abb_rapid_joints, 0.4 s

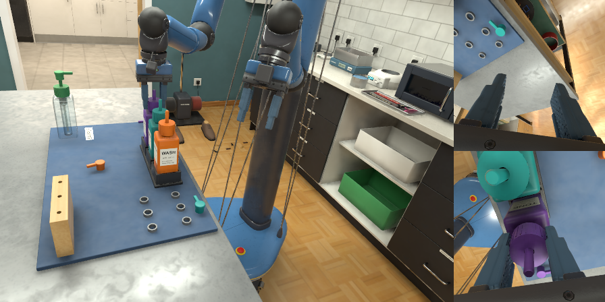R joints -36 25 85 0 -110 142, 482 76 173, -1 0 -100, 96 -28 -1, 39. L joints 33 -4 136 0 -107 0, 390 414 254, 35 23 -91, -54 84 0, 56. Torso joints 832. Base. Camera 830 881 532, -54 -68 -50, -82 57 12
T_ROB_R: MoveAbsJ [-35.9,25.0,84.9,0.1,-110.4,142.1], vmax, fine, tool0;
T_ROB_R: g_MoveTo 39.1;
T_ROB_L: MoveAbsJ [32.7,-3.7,135.8,0.1,-107.2,-0.1], vmax, fine, tool0;
T_ROB_L: g_MoveTo 55.6;
Set_torso [831.8];
Set_base [0.0,0.0,0.0];

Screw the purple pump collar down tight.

T_ROB_R: MoveAbsJ [-35.9,24.9,85.3,0.0,-110.3,154.3], vmax, fine, tool0;
T_ROB_R: g_MoveTo 50.1;
